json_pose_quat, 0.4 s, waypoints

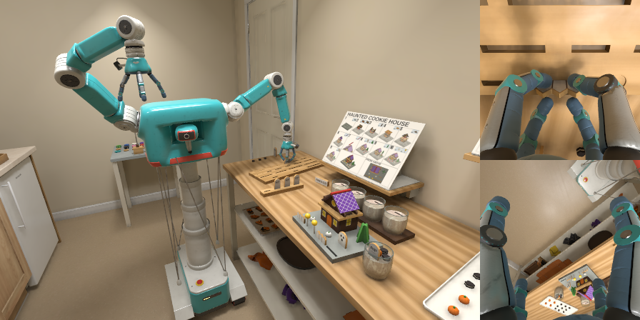R 371 -195 531, 0 0 -100, 0 100 0, 126, tips 0 -73 123, 72 0 123, 0 72 123, -72 0 123. L 43 634 45, 1 0 -100, 79 -61 0, 28, tips 0 21 123, 21 0 123, 0 -21 123, -20 0 123. Base. Camera 1337 -236 598, -87 36 -33, 40 92 -5
{"right": {"position": [0.371, -0.195, 0.531], "rotation": [0.000, 0.000, 1.000, 0.000], "gripper": 0.126, "thumb": [0.000, -0.073, 0.123], "index": [0.072, 0.000, 0.123], "middle": [0.000, 0.072, 0.123], "ring": [-0.072, 0.000, 0.123]}, "left": {"position": [0.043, 0.634, 0.045], "rotation": [0.000, 0.898, 0.441, 0.004], "gripper": 0.028, "thumb": [0.000, 0.021, 0.123], "index": [0.021, 0.000, 0.123], "middle": [0.000, -0.021, 0.123], "ring": [-0.020, 0.000, 0.123]}, "base": [0.000, 0.000, 0.000]}

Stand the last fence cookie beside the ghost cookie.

{"left": {"position": [0.042, 0.634, 0.033], "rotation": [-0.002, 0.899, 0.438, 0.003]}}
